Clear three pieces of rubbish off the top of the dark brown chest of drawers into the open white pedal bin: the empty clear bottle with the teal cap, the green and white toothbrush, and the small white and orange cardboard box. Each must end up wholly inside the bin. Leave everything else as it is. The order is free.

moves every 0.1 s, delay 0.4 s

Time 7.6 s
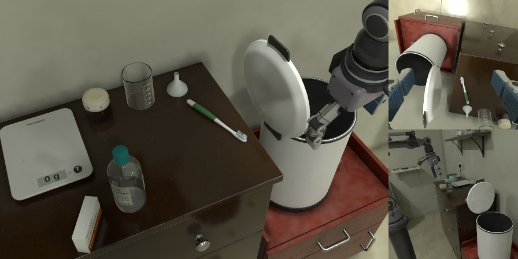C549 R559624363505598517415513450106

hold
R494501500504499501500
R486502500510498503500
R478503501514497504500
R474504501516497505500
R468505500516496506500
R462505500515495507500
R456506499513495508500
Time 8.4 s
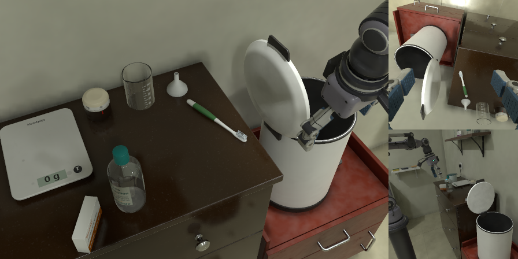C549 R553625364501596530415516449106

R451507497509495508500
R449507497506494508500
R448507497503494507500
R448507496501494506500
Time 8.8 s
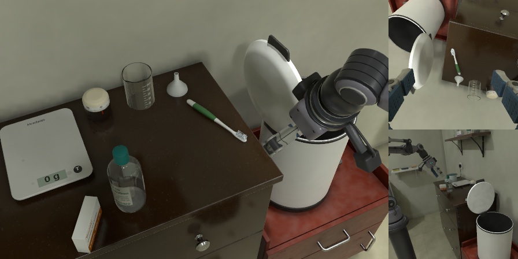C549 R537627364489586550417520448106

R449508495500494506500
R449508495499494506500
R449508495498495506500
R449509496498495506500
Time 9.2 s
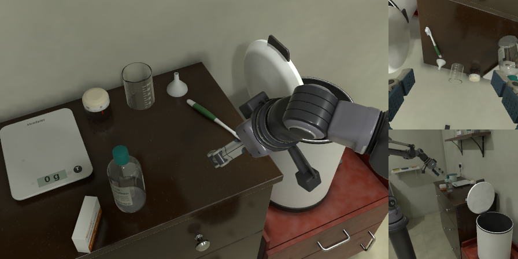C549 R514630362477581554420515442106

R450511496499494506500
R456514499499493506500
R465519502499494507500
R479516503499496505500
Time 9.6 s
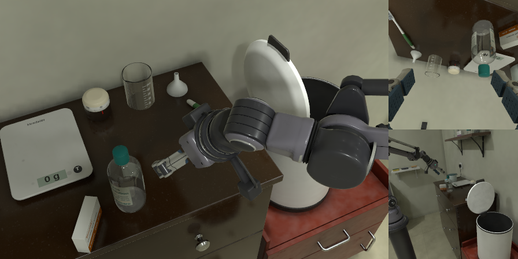C549 R491634360466579550424507436106

R492508502
R499501501500499501500
hold
hold
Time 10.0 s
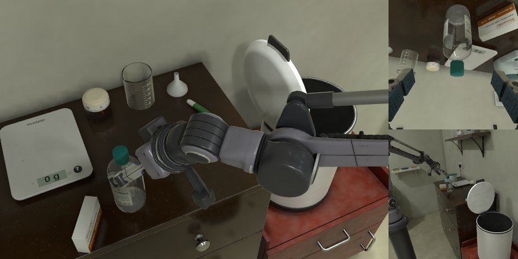C549 R476641361455577546429501430106

R496510503
R490524509
R487533512
R487537513
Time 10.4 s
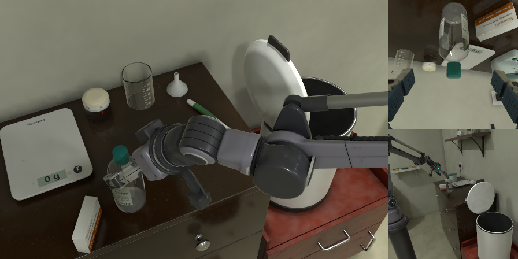C549 R476641361454576546429500429106

R488535512
R489530510
R492522507
R496513504
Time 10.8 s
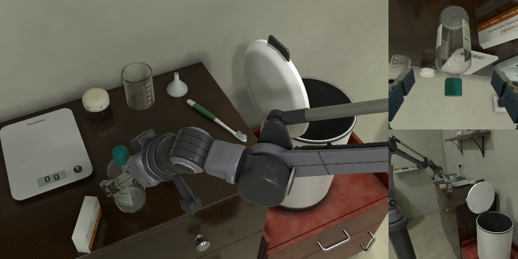C549 R471655366454576546429500429106

R499506502
R499502501
hold
R500500500500500500460
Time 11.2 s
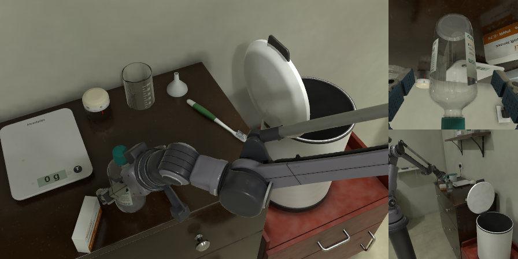C549 R467665369454576546429500429106

R500500500500500500460
R500500500500500500460
R500500500500500500466
hold
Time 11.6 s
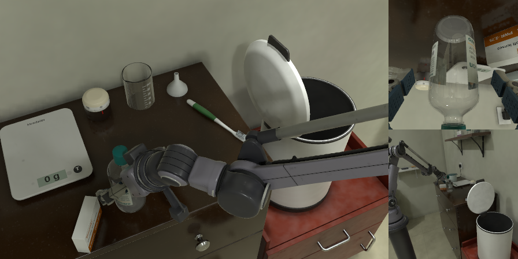C549 R467665369454576546429500429103

hold
hold
hold
R500486500
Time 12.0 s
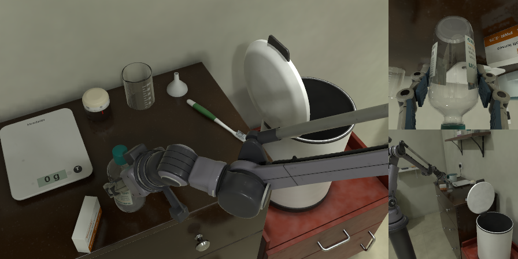C549 R467665369454576546430500429060

R500472500
R500467500
R500468500
R500479500
R500493500
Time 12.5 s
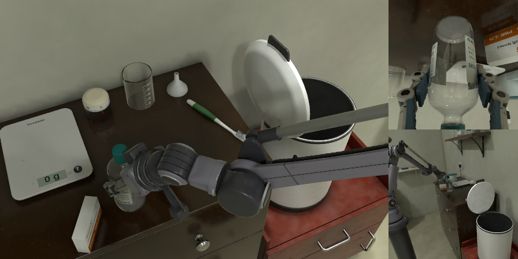C549 R467661369454576546429500429060

hold
R500500500
R503500501
R519501505499503500500
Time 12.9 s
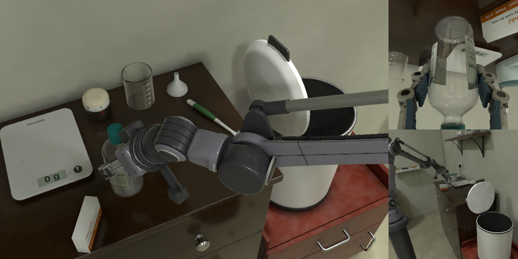C549 R467650369454576545429500429060

R537501509498506501500
R549501511498508501500
R552501512497509500500
R554501512497509500500
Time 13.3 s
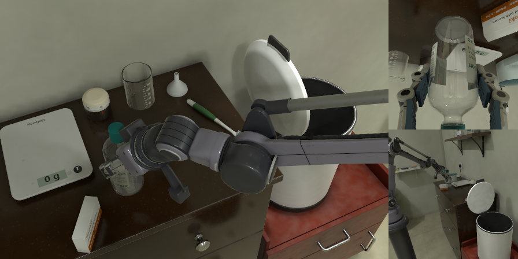C549 R470650370455576546428500430060

R554501512497509500500
R554502512498509500500
R554502513498509500500
R554501513498509501500
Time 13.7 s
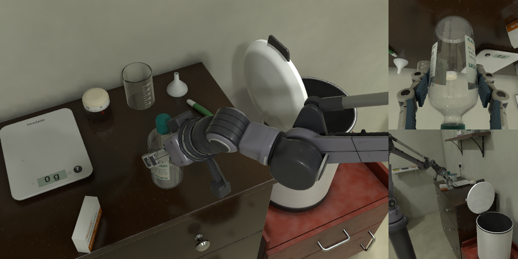C549 R493651375460578548420496440060

R553501512498510501500
R553501512498510500500
R553502513498510500500
R554502514498510501500
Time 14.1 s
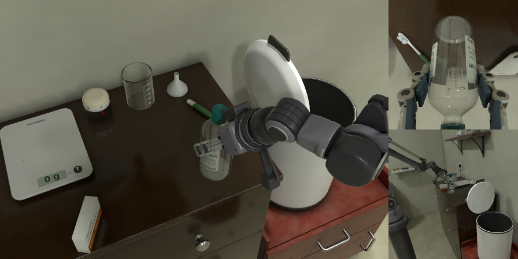C549 R517651380465579551413493451060

R553502515498510501500
R552502516498510500500
R552503517499511500500
R552504518499511501500
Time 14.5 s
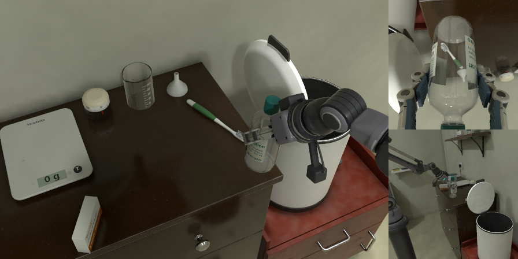C549 R540652386471580553407490465060

R551504521499511501500
R548506526499511502500
R543509531498511502500
R535513538498511503500
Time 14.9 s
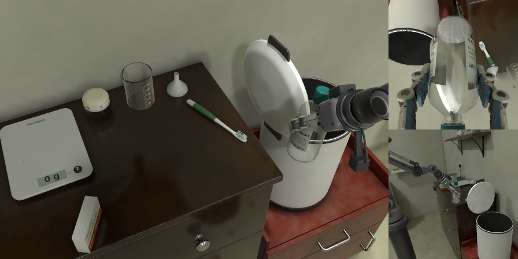C549 R563653393478581554403487480060

R526518543498509504500
R515522546498507504500
R507526547497506504500
R500529546496504504500
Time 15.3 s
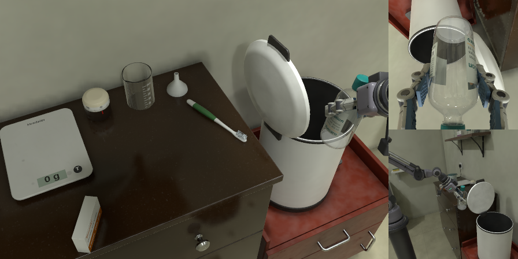C549 R582658406483582555402482497060

R495531543496503504500
R491534540495503504500
R489537538494502504500
R488540534494501504500
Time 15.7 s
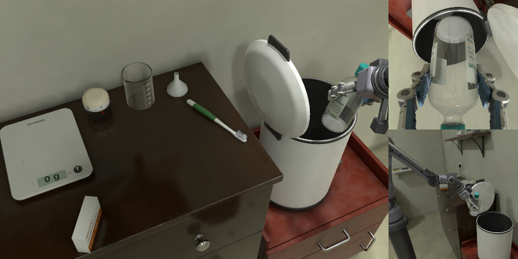C549 R587669427483583553403476506060

R488543531494501503500
R490545526493501502500
R492548523492501502500
R494550520492501502500
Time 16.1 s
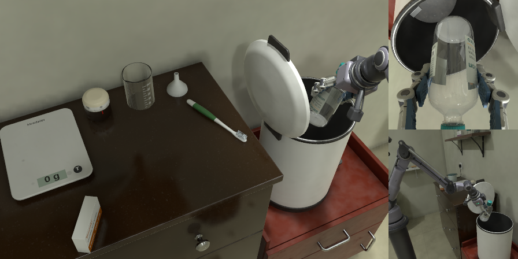C549 R582685443479586546405471512060

R496551517492501502500
R499548513493501502500
R501544510493501501500
R502535507494501500500
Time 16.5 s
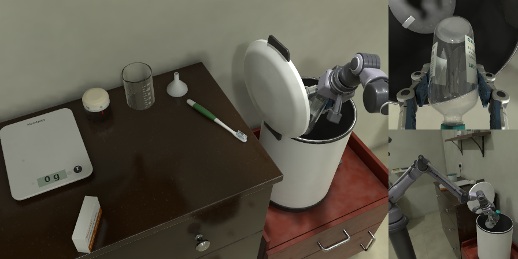C549 R579707454477590536406469517060

R502523505497501500500
R501512502499501500500
hold
R500500500
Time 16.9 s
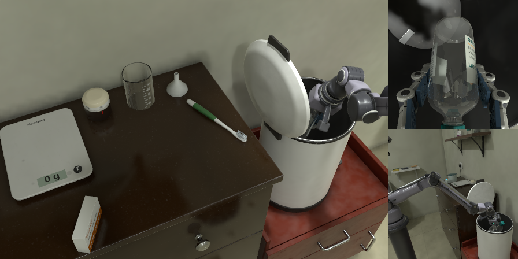C549 R578726459475593527407469521060

hold
R500500500500500500537
hold
hold
hold
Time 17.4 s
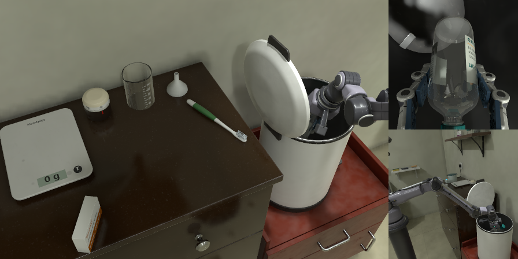C549 R579729459476593526407469522060

hold
hold
hold
hold
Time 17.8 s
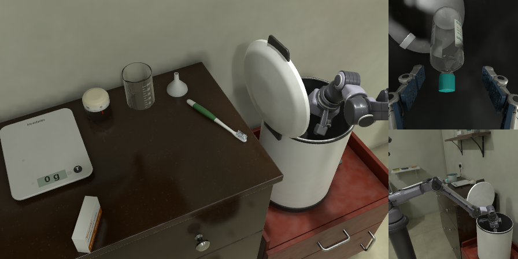C549 R579729459476593526407469522097

hold
hold
hold
R496481494499503503500
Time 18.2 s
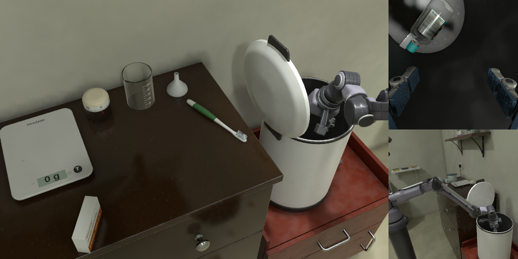C549 R579729459476593526407469522097

R492461488498507507500
R492453483497509509500
R493450481497510510500
R495450479497510510500
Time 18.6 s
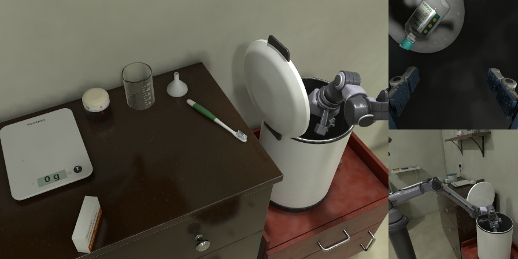C549 R579728459475593526408469523097

R497450477497510510500
R499450476497510510500
R501451475497510510500
R502452473497510510500
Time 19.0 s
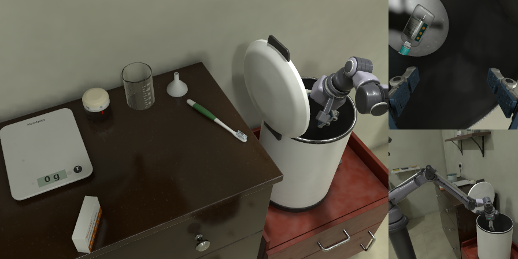C549 R575707451467590527417458537097

R503453471496510509500
R502454469495510508500
R500455468495510508500
R497457467495510508500
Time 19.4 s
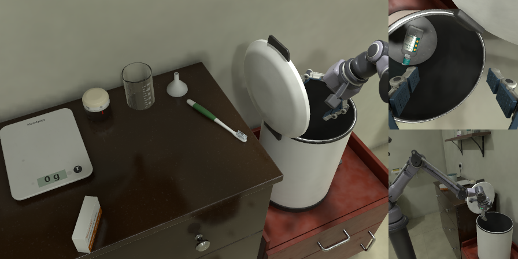C549 R575685440458586529431449551097

R493459466495510508500
R487462464494510507500
R481466463493509506500
R473471462492509506500
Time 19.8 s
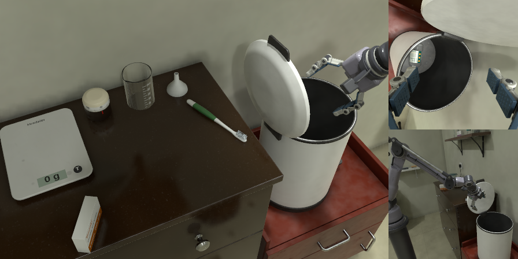C549 R575665427452582531446445564097

R466478463491508505500
R461485464492507504500
R458490466492506504500
R455495468492505504500
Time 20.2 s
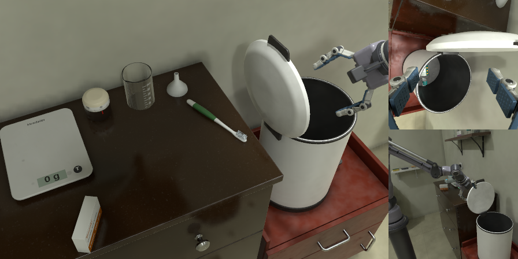C549 R569649410449580530462447576097

R454498469492504504509
R453499469493504504500
R454501470493504503500
R453502471493504503500
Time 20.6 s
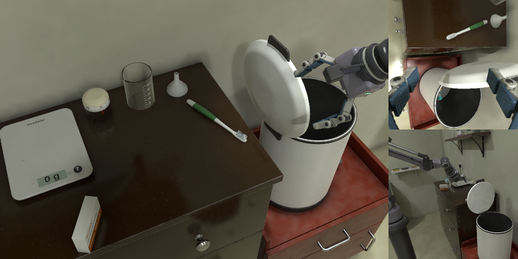C549 R551643395447581526474455586097

R453502472493504503500
R453503473492504503500
R452504473492504504500
R452505473493504504500
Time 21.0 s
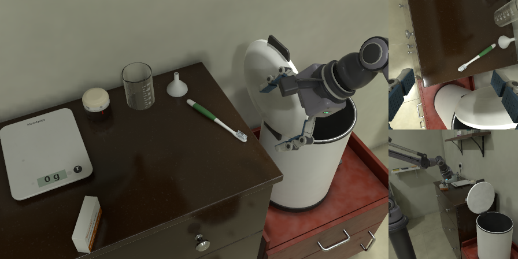C549 R531643382445581521482464591106

R452506474493504504500
R451507475492504503500
R451509476492505503500
R452513478492505504500
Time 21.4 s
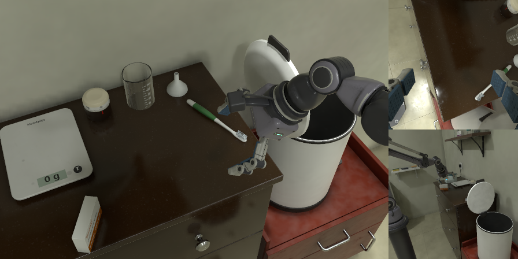C549 R510645370443580516490473596106

R452516480492505504500
R453520482492505504500
R454524485492506504500
R460526491493506504500
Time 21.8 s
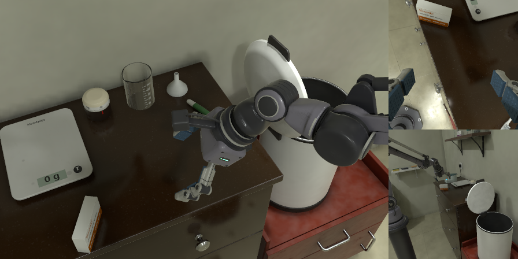C549 R488648359440579512498484599106

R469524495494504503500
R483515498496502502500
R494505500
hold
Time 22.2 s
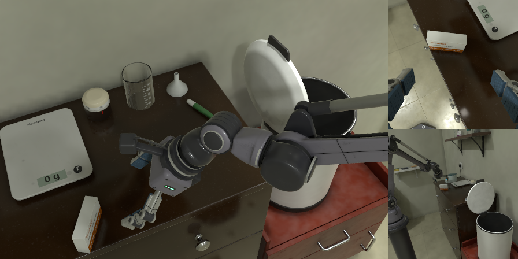C549 R467658352436576508508496600106

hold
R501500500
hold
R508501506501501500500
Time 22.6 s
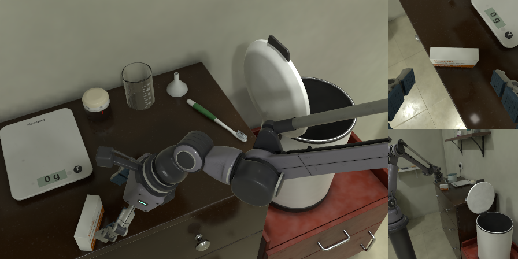C549 R461663351434575507511501599106

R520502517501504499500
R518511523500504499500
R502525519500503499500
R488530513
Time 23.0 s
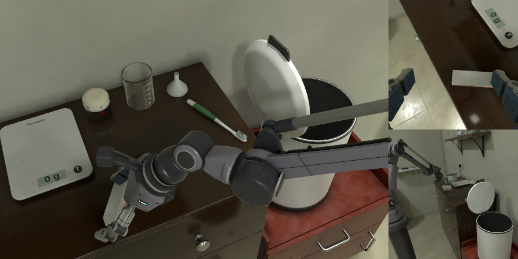C549 R461663351434575507511500599106

R483528507
R484523503
R488515502
R493508501
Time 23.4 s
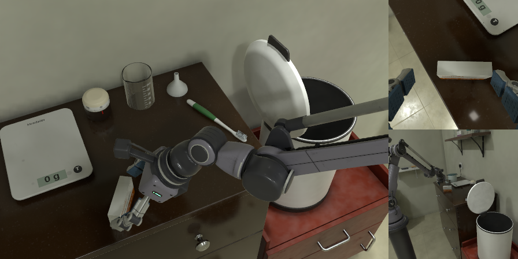C549 R465671360436576511516500599106

R497504500
R498502500
hold
hold
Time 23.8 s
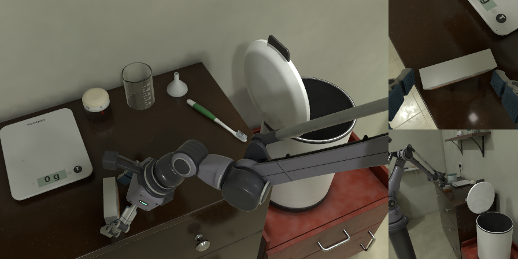C549 R459679362436576511516499599106

R501500500500500500474
hold
hold
hold
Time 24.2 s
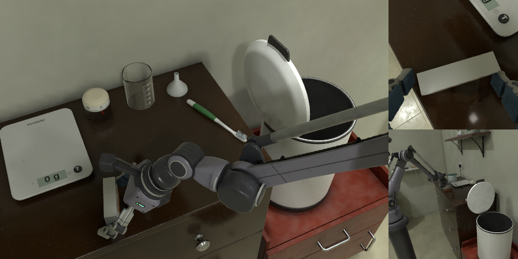C549 R459680361436576511516499599106

hold
hold
R499487500
R499473500
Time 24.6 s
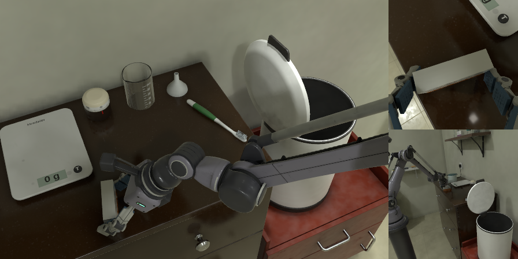C549 R459679361436576511516499599089

R500467500
R500467500
R500479501
hold
